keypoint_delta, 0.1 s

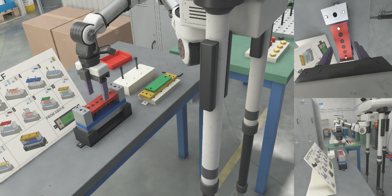R -228 549 867, 0 100 0, 79 0 -61, 66. Base. Camera 698, -6 56 83, 99 10 0

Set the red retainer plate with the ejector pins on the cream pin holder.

R500510500 B500500500
